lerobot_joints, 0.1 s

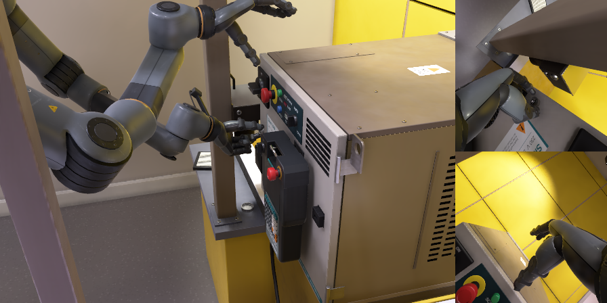R joints 48 18 -57 92 -30 -63 60, 666 82 1200, 77 -7 -64, 62 32 71, 96, tips 17 -13 122, 29 106 123, 6 107 125, -18 107 121. L joints 20 26 -49 75 -26 -54 -120, 669 204 913, 100 2 -2, 2 -41 91, 14, tips 17 -27 123, 26 -70 125, 6 -44 74, -13 -40 67. Torso joints 788. Camera 395 -837 1456, 16 86 -48, 98 -21 -5
{"right_j1.pos": 47.7, "right_j2.pos": 17.5, "right_j3.pos": -56.7, "right_j4.pos": 92.5, "right_j5.pos": -29.9, "right_j6.pos": -63.0, "right_j7.pos": 60.1, "right_grip.pos": 100, "right_thumb_x.pos": 16.9, "right_thumb_y.pos": -12.7, "right_thumb_z.pos": 121.9, "right_index_x.pos": 29.1, "right_index_y.pos": 106.0, "right_index_z.pos": 123.5, "right_middle_x.pos": 5.6, "right_middle_y.pos": 107.0, "right_middle_z.pos": 124.6, "right_ring_x.pos": -18.0, "right_ring_y.pos": 106.8, "right_ring_z.pos": 121.1, "left_j1.pos": 20.4, "left_j2.pos": 26.3, "left_j3.pos": -49.4, "left_j4.pos": 75.4, "left_j5.pos": -26.5, "left_j6.pos": -54.4, "left_j7.pos": -120.4, "left_grip.pos": 14, "left_thumb_x.pos": 17.4, "left_thumb_y.pos": -26.7, "left_thumb_z.pos": 122.7, "left_index_x.pos": 25.7, "left_index_y.pos": -70.4, "left_index_z.pos": 124.6, "left_middle_x.pos": 5.6, "left_middle_y.pos": -43.8, "left_middle_z.pos": 74.4, "left_ring_x.pos": -13.1, "left_ring_y.pos": -40.2, "left_ring_z.pos": 66.5, "t1.pos": 788.0}

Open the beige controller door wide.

{"right_j1.pos": 47.8, "right_j2.pos": 17.5, "right_j3.pos": -56.6, "right_j4.pos": 92.2, "right_j5.pos": -29.8, "right_j6.pos": -62.8, "right_j7.pos": 60.2, "right_grip.pos": 100, "right_thumb_x.pos": 16.8, "right_thumb_y.pos": -12.7, "right_thumb_z.pos": 121.9, "right_index_x.pos": 29.1, "right_index_y.pos": 105.9, "right_index_z.pos": 123.5, "right_middle_x.pos": 5.6, "right_middle_y.pos": 107.0, "right_middle_z.pos": 124.6, "right_ring_x.pos": -18.0, "right_ring_y.pos": 106.8, "right_ring_z.pos": 121.1, "left_j1.pos": 20.8, "left_j2.pos": 26.1, "left_j3.pos": -49.3, "left_j4.pos": 74.9, "left_j5.pos": -26.1, "left_j6.pos": -54.3, "left_j7.pos": -120.7, "left_grip.pos": 14, "left_thumb_x.pos": 16.4, "left_thumb_y.pos": -27.9, "left_thumb_z.pos": 123.8, "left_index_x.pos": 25.2, "left_index_y.pos": -70.8, "left_index_z.pos": 125.4, "left_middle_x.pos": 5.6, "left_middle_y.pos": -43.9, "left_middle_z.pos": 74.6, "left_ring_x.pos": -13.1, "left_ring_y.pos": -40.2, "left_ring_z.pos": 67.0, "t1.pos": 788.1}
